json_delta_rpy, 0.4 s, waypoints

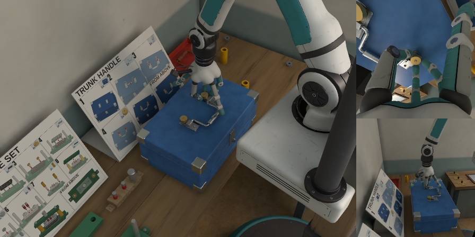R 472 -24 176, 0 -1 -100, 0 -100 1, 29, tips 0 -22 146, 105 -34 136, 14 17 147, -13 19 146, -102 -33 138. Base. Camera -197 744 1213, 48 -45 -75, -73 -68 -5

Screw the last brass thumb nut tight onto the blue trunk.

{"arm": {"position": {"x": 0.0, "y": 0.5, "z": -0.2}, "rotation": {"roll": 0.0, "pitch": 0.1, "yaw": 16.5}, "grip": 0.18, "thumb": {"thumb_x": 0.0, "thumb_y": 0.2, "thumb_z": 0.1}, "index": {"index_x": 7.2, "index_y": -2.5, "index_z": -6.0}, "middle": {"middle_x": -1.0, "middle_y": 1.0, "middle_z": 0.0}, "ring": {"ring_x": -0.9, "ring_y": -0.4, "ring_z": 0.2}, "little": {"little_x": -11.0, "little_y": -3.7, "little_z": -9.5}}, "base": {"forward": 0.1, "left": 0.0, "turn_left": 0.0}}
